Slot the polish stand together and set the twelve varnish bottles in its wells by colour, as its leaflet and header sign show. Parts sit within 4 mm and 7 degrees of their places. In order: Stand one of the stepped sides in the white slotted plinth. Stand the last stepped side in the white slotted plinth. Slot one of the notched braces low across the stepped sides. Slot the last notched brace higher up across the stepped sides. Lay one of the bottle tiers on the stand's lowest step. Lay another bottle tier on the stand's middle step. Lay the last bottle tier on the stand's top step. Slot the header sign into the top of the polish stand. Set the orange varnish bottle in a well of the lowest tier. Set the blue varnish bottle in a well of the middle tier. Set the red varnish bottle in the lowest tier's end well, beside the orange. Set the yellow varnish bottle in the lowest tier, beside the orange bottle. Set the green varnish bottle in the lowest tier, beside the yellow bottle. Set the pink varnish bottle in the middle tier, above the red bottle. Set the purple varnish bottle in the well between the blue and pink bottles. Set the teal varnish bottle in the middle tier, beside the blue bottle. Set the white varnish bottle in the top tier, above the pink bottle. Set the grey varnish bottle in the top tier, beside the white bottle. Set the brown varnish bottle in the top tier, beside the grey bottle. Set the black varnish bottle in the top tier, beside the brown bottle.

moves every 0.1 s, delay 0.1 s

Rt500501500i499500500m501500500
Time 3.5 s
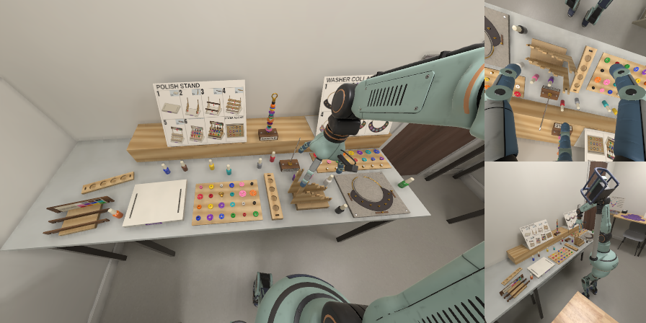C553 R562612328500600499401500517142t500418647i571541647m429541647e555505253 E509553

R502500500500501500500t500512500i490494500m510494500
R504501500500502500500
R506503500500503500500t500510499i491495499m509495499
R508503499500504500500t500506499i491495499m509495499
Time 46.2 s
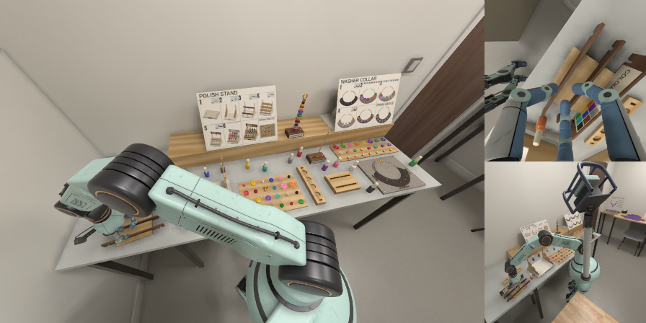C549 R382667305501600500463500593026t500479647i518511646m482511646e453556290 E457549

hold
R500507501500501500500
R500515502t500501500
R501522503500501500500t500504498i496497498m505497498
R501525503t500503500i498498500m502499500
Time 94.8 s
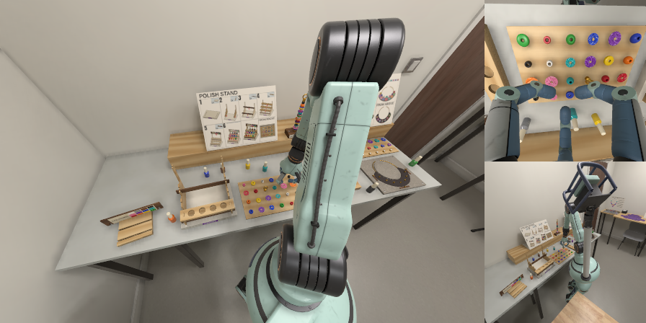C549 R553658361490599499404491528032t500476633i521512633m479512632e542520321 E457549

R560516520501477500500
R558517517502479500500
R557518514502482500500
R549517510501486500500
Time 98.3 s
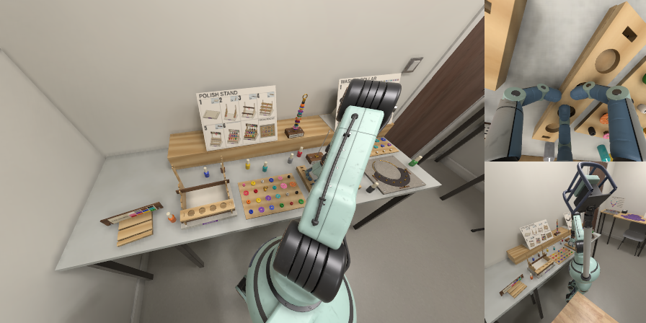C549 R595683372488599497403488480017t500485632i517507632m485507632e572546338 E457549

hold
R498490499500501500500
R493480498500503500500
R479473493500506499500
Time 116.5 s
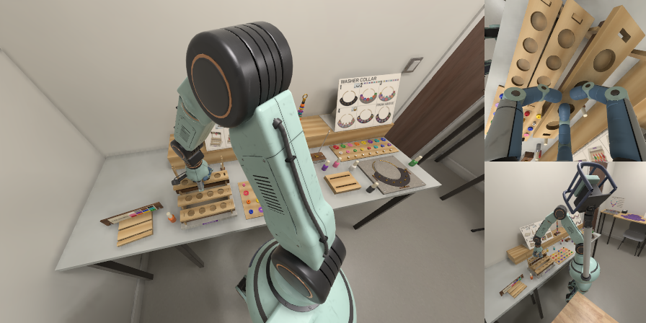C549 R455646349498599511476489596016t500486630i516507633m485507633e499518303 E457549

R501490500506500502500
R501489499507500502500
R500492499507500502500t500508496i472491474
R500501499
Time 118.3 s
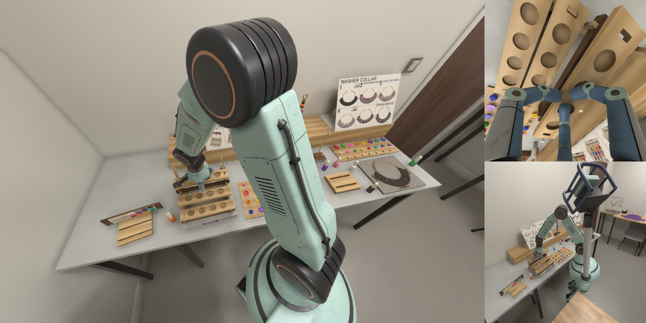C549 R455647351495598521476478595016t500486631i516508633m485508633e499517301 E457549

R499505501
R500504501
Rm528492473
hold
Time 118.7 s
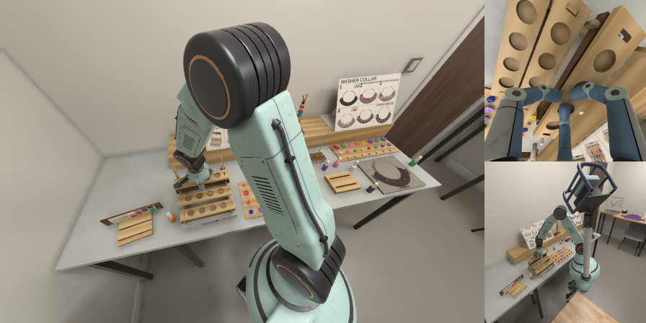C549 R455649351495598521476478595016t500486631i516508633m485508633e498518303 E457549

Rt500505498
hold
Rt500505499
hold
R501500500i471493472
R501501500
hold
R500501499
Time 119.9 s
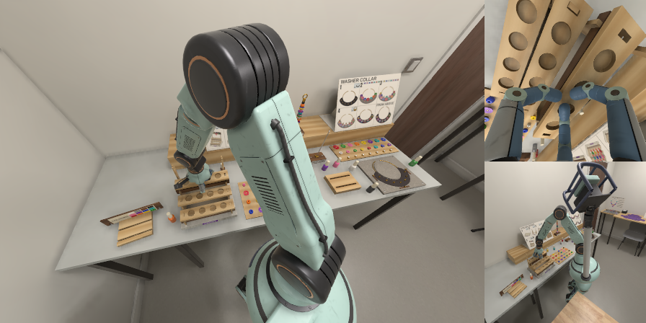C549 R455649351495598521476478595016t500486632i516508633m485507633e498518303 E457549

hold
R499500500
R499500500t500504499m529493473
R500501499
hold
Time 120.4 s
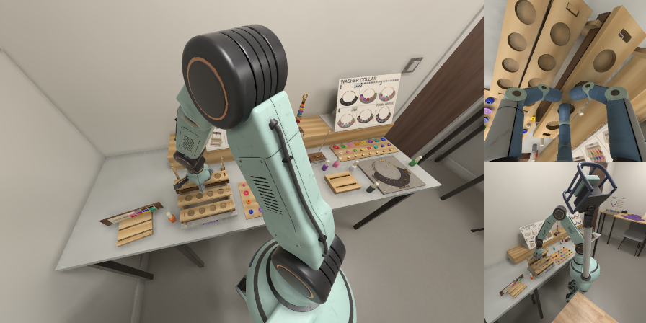C549 R455650351495598521476478595016t500486632i516507633m485507633e497518303 E457549

R501501500
hold
hold
hold
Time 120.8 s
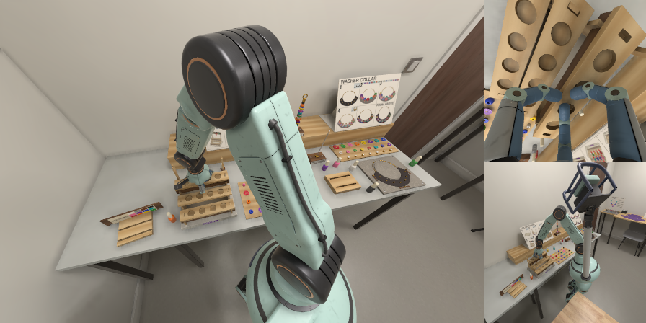C549 R455650351495598521476478595016t500486632i516508633m485508633e497518303 E457549

R500501500
R500502500
R500503500
R500504500t500503499
R501504500
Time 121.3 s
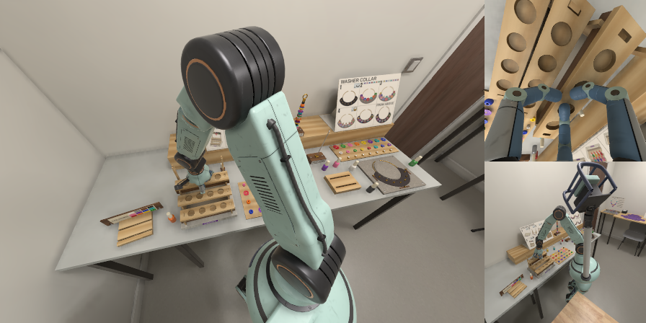C549 R455651351495598521476478595016t500486632i516507633m485508633e497519304 E457549

R501504500
R500503500
hold
hold
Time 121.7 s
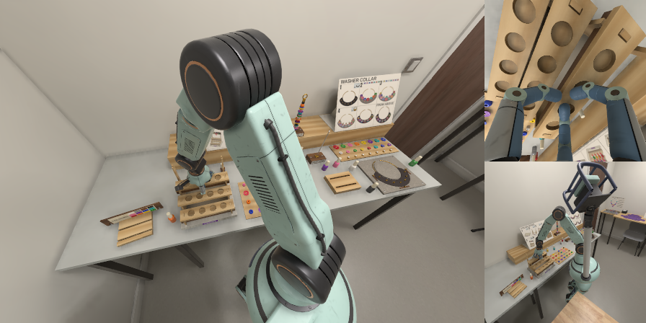C549 R455653351495598521476478595017t500486632i516508633m485508633e496520305 E457549

hold
R501496500
R501491500
R500488500
R500489500
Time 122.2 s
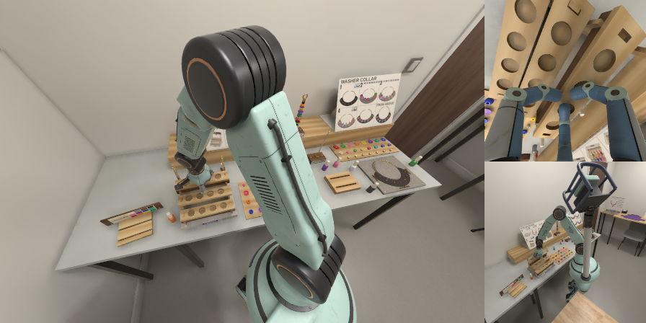C549 R455650351495598521476478595016t500485632i516507633m485507633e497519304 E457549

R500493500
R500497500
R500499500499500500500
hold
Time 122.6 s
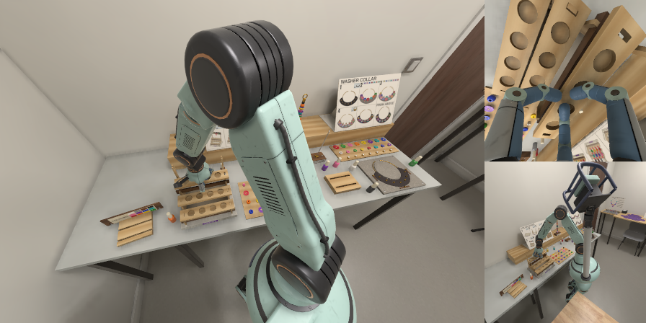C549 R455648351495598521476478595016t500485632i516507633m485507633e499517302 E457549

R500500500
hold
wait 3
R499500500499500500500
R499499500498500499500
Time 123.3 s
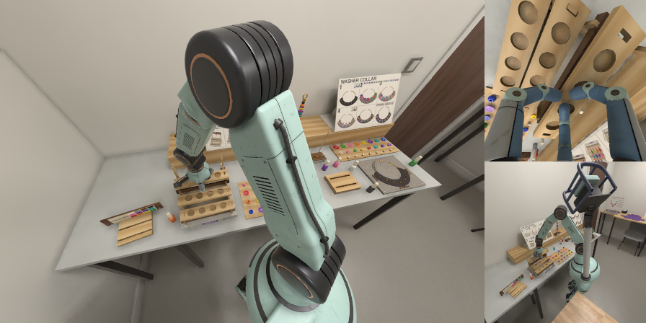C549 R455648351495598520476479595016t500485632i516507633m485507633e499517302 E457549

R499499500498500499500
R500500500
R500501500499500500500
R500503501
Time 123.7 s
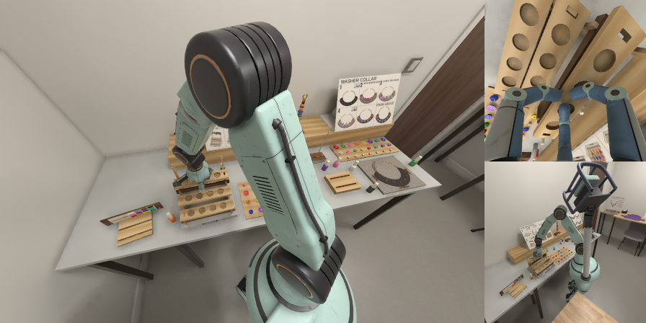C549 R455648351495598518476481595016t500485632i516507633m485507633e498518303 E457549

R500504501
R500502501
hold
Rm529494473
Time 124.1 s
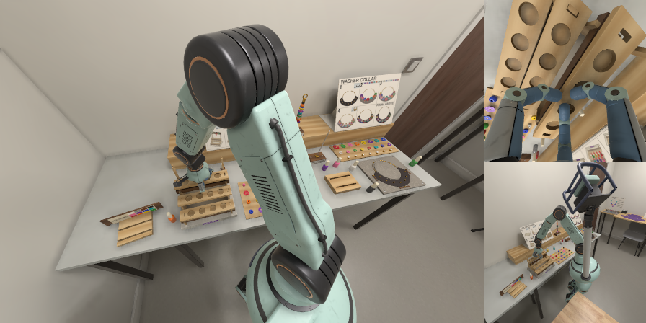C549 R455649352495598517476482595016t500485632i516507633m485507633e498518304 E457549

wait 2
R500500500
R501501500
hold
R501501500
hold
R500501499
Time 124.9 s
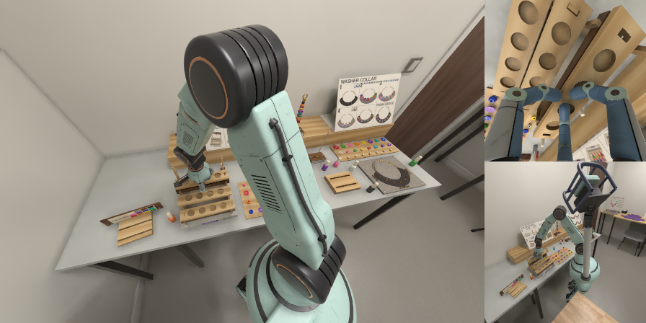C549 R455649352495598517476482595016t500485632i516507633m485507633e498518304 E457549

R499501499
R499501500
Ri471494473
R499500500
R499501500
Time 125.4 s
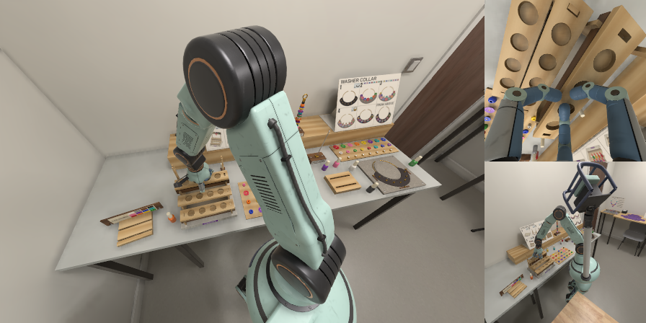C549 R455650351495598517476482595016t500485632i516507633m485507633e497519304 E457549

R499501500
hold
R500500499
R501501500
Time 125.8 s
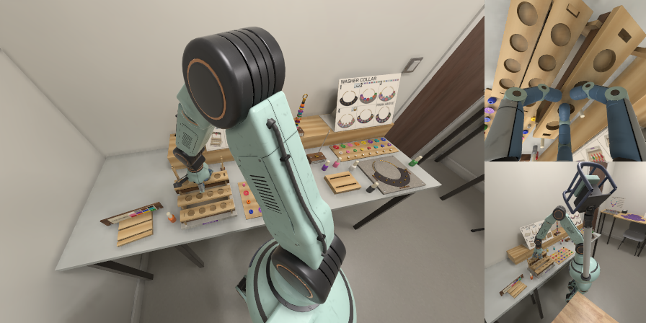C549 R455650351495598517476482595016t500485632i516507633m485507633e497519304 E457549

hold
hold
hold
R501501500
R501503500
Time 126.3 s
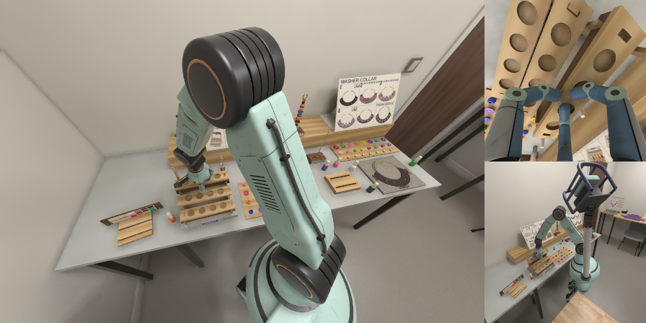C549 R455650351495598517476482595016t500485632i516507633m485507633e497519304 E457549

R501505500
R500506500
R500505500
hold
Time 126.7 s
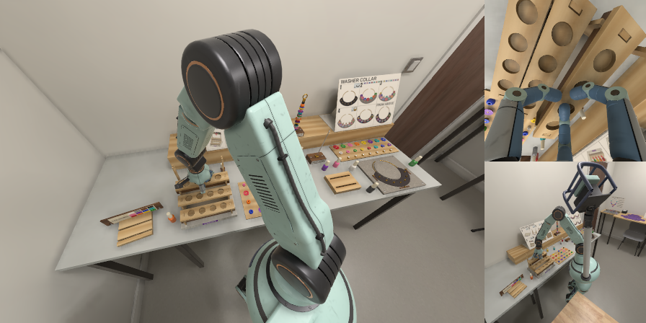C549 R455652351495598517476482595016t500485632i516507633m485507633e496520305 E457549

hold
hold
R500500500
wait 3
Rt500502499i481493485m519493485
Rt500501500i496499498m504499498
Rt500498500i501501500m499501500
Rt500496500i503502500m497502500
Rt500493501i506504500m494504500
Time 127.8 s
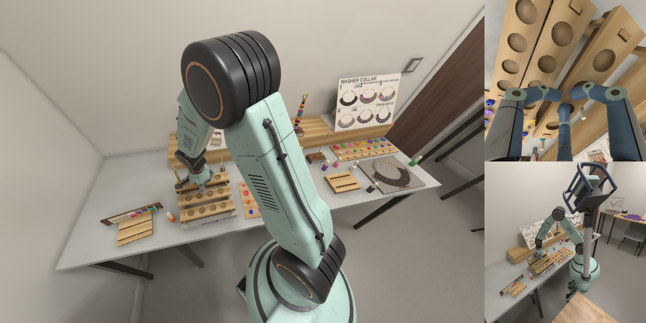C549 R455652352495598517476482595017t500485632i516507633m485507633e496520306 E457549

Rt500494500i504503500m496503500
hold
Ri500501500m500501500
hold
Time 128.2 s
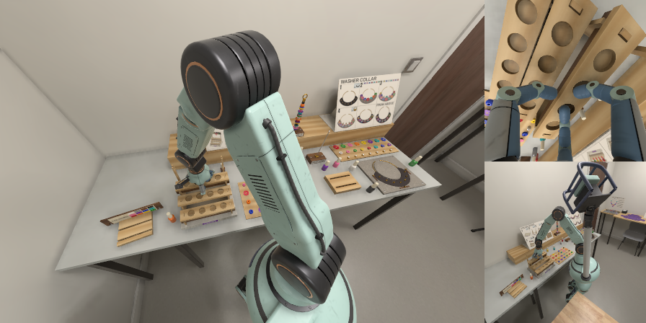C549 R455653352495598517476482595029t500478632i520511633m480511633e496520306 E457549

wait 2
R500493500
R500487500
R500485500
R501487500
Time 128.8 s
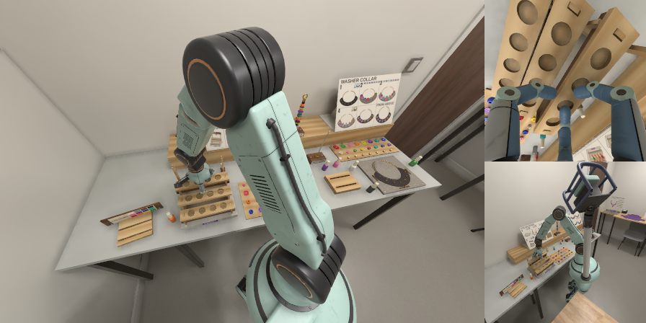C549 R455650352495598518476482595029t500477632i520511633m480511633e497519304 E457549

R500492500
hold
R500500500
hold
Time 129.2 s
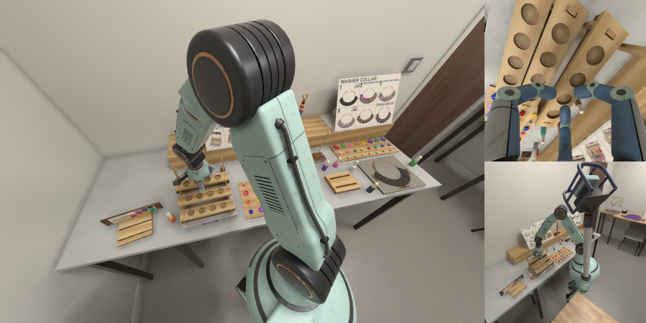C549 R455646351495598517476482595029t500477632i520511633m480511633e499517302 E457549

Rt500500501
Rt500493507i506504506m494504506
Rt500476514i521513514m478513514
Rt500461514i536521514m464521514
Rt500454507i541524507m458524507
Ri528516501m472516501
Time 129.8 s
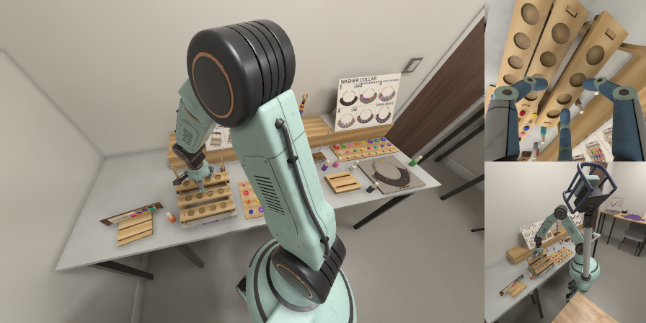C549 R455646351495598517476482595077t500453647i540523647m460523647e499517302 E457549

Rt500481497i516509497m484509497
Rt500492498
Rm497502499
hold
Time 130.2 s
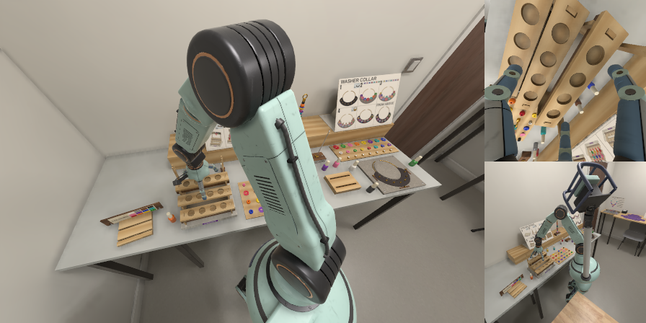C549 R455646351495598517476482595142t500419647i570540647m430540647e499517302 E457549

hold
R498500498t500513500i489494500m510494500
R496499496
R494499494t500510499i490495499m509495499
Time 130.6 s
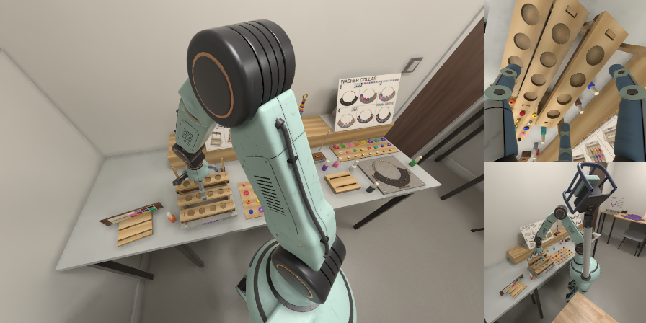C549 R455646351495598517476482595141t500422647i568539647m432539647e499517302 E457549

R492499492t500506499i491495499m509495499
R489499490t500505500i490494500m510494500
R487498489t500506500i489493500m511494500
R485497488t500506500i489493500m511494500
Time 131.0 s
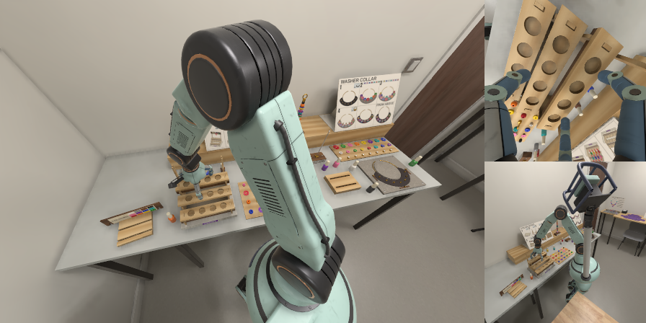C549 R451646348496598518476482595111t500434646i553531646m445532646e498517301 E457549

R483497488t500508500i489494500m510494500
R480498487499499500500t500508500i489494500m510494500
R478498487t500509500i490494500m510494500
R476497487498499500500t500509500i490494500m510494500
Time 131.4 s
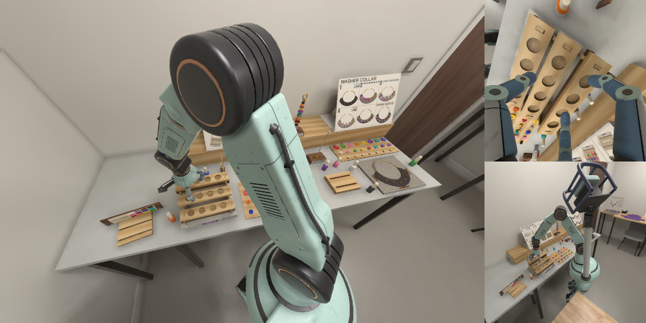C549 R444645343496598517475482595085t500443646i540523646m458524647e495517299 E457549

R476497488t500509500i490494500m510494500
R475497490498499499500t500512500i490494500m510494500
R474498491498499499500t500512500i490494500m511494500
R474498492498499500500t500512500i490495500m510494500
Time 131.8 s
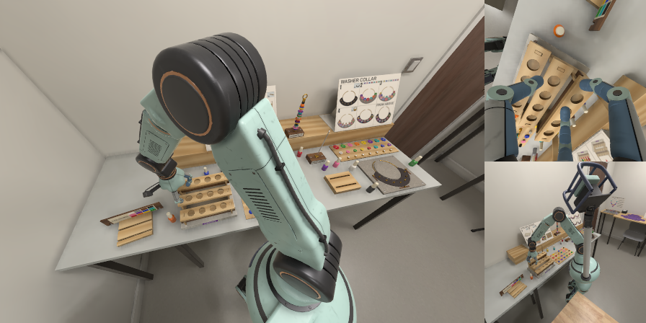C549 R434643338496599515474485595058t500456647i528516646m470517647e490520297 E457549

R474499493498499500500t500512500i496498500m505497500
R474499493498498500500t500512500i496498500m505497500
R474500494498498499500t500509500i500499500m501499500
R473500495498498499500t500506498i489493496m512493496
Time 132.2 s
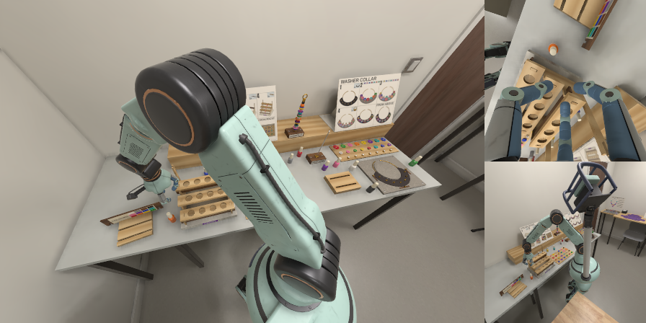C549 R422643334497599512472488595034t500472647i520512647m479512647e484523297 E457549

R473501495497499500500t500504500i499499500m502499500
R474502495497499500500t500508497i490495495m510494495
R473502496498499500500t500501501i504502502m496502502
R473503497498498500500m496503502
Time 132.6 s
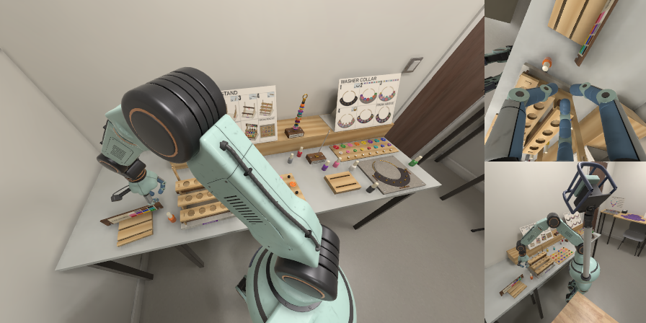C549 R411643332498600508470492595019t500480645i514508645m486508645e477529298 E457549

R473503497498498500500i506503503
R474504497498499500500
R474505497498499499500i501501500
R474506498498498499500
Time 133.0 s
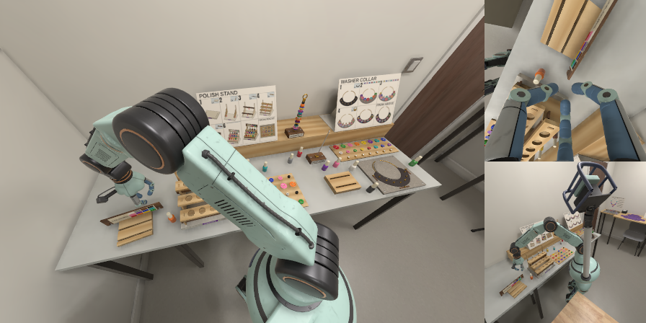C549 R399644330499600505468495595026t500479646i518510647m482511647e470537299 E457549

R473506498498498500500
R474507498498499500500
R475509498498499500500
R475511498
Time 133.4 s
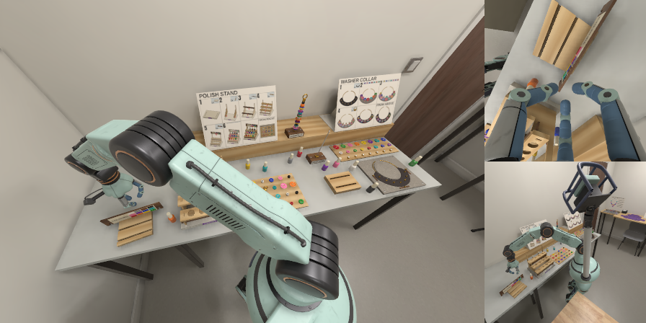C549 R388647329500600502466498594026t500479647i519511647m482511647e462547300 E457549

R477511498499499501500
R480512499
R484513499499500500500
R488514499
